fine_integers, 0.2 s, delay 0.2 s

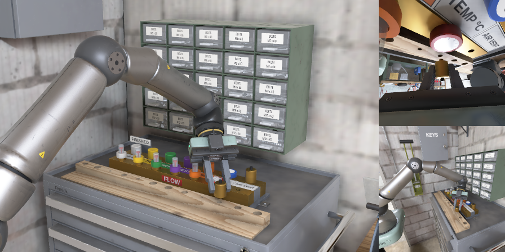R 548 -170 55, -53 -50 -69, 69 -72 -1, 27. Camera -329 -656 493, 81 52 -28, 54 -84 0
54819,-17038,5496,24575,9922,-10561,2686

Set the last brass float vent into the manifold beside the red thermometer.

54747,-16976,5243,24446,9809,-10639,2298
